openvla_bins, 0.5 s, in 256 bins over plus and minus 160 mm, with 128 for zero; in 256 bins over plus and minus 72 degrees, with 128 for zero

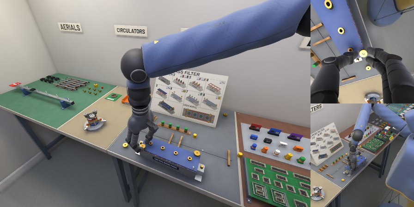R -53 172 598, 0 82 57, -76 37 -54, 21, tips 0 -23 177, 15 21 178, -15 21 179. Camera 576, 0 -82 -57

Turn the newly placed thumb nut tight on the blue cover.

126 127 129 128 52 76 35 128 128 128 128 128 128 128 128 128
